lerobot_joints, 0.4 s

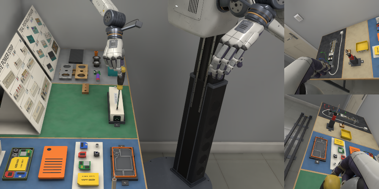R joints 75 47 -102 124 48 -40 54, 413 -40 226, -16 20 -97, 74 67 1, 14, tips 12 26 124, 16 67 125, 6 45 63, -10 43 56, -22 41 51. L joints -8 75 40 120 78 -90 19, 429 455 466, 0 0 -100, -100 0 0, 96, tips 15 12 123, 21 -106 124, 4 -106 125, -13 -107 122, -28 -104 102. Torso joints 878. Base. Camera 1181 961 846, -58 -65 -49, -78 62 10
{"right_j1.pos": 74.6, "right_j2.pos": 47.2, "right_j3.pos": -102.0, "right_j4.pos": 123.6, "right_j5.pos": 48.4, "right_j6.pos": -40.1, "right_j7.pos": 53.9, "right_grip.pos": 15, "right_thumb_x.pos": 11.7, "right_thumb_y.pos": 26.4, "right_thumb_z.pos": 123.8, "right_index_x.pos": 15.7, "right_index_y.pos": 67.2, "right_index_z.pos": 125.3, "right_middle_x.pos": 6.4, "right_middle_y.pos": 44.5, "right_middle_z.pos": 63.1, "right_ring_x.pos": -10.2, "right_ring_y.pos": 42.9, "right_ring_z.pos": 56.3, "right_little_x.pos": -22.3, "right_little_y.pos": 41.4, "right_little_z.pos": 51.1, "left_j1.pos": -8.4, "left_j2.pos": 74.7, "left_j3.pos": 40.0, "left_j4.pos": 119.5, "left_j5.pos": 77.6, "left_j6.pos": -89.7, "left_j7.pos": 19.1, "left_grip.pos": 100, "left_thumb_x.pos": 15.0, "left_thumb_y.pos": 12.0, "left_thumb_z.pos": 123.1, "left_index_x.pos": 21.1, "left_index_y.pos": -105.6, "left_index_z.pos": 124.2, "left_middle_x.pos": 4.0, "left_middle_y.pos": -106.2, "left_middle_z.pos": 125.3, "left_ring_x.pos": -12.6, "left_ring_y.pos": -106.9, "left_ring_z.pos": 121.5, "left_little_x.pos": -28.2, "left_little_y.pos": -104.4, "left_little_z.pos": 102.2, "t1.pos": 878.4, "forward.pos": 0.0, "left.pos": 0.0, "turn_left.pos": 0.0}

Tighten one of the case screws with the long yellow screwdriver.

{"right_j1.pos": 75.9, "right_j2.pos": 47.2, "right_j3.pos": -103.1, "right_j4.pos": 122.7, "right_j5.pos": 51.6, "right_j6.pos": -38.3, "right_j7.pos": 49.8, "right_grip.pos": 1, "right_thumb_x.pos": 21.7, "right_thumb_y.pos": 51.5, "right_thumb_z.pos": 115.8, "right_index_x.pos": 18.9, "right_index_y.pos": 42.7, "right_index_z.pos": 116.4, "right_middle_x.pos": 6.3, "right_middle_y.pos": 44.7, "right_middle_z.pos": 63.7, "right_ring_x.pos": -10.3, "right_ring_y.pos": 42.3, "right_ring_z.pos": 56.9, "right_little_x.pos": -21.6, "right_little_y.pos": 41.4, "right_little_z.pos": 51.7, "left_j1.pos": -8.4, "left_j2.pos": 74.7, "left_j3.pos": 40.0, "left_j4.pos": 119.5, "left_j5.pos": 77.6, "left_j6.pos": -89.7, "left_j7.pos": 19.1, "left_grip.pos": 100, "left_thumb_x.pos": 15.0, "left_thumb_y.pos": 11.9, "left_thumb_z.pos": 123.1, "left_index_x.pos": 21.1, "left_index_y.pos": -105.6, "left_index_z.pos": 124.2, "left_middle_x.pos": 4.0, "left_middle_y.pos": -106.2, "left_middle_z.pos": 125.3, "left_ring_x.pos": -12.6, "left_ring_y.pos": -106.9, "left_ring_z.pos": 121.5, "left_little_x.pos": -28.2, "left_little_y.pos": -104.3, "left_little_z.pos": 102.2, "t1.pos": 878.5, "forward.pos": 0.1, "left.pos": 0.1, "turn_left.pos": 0.0}
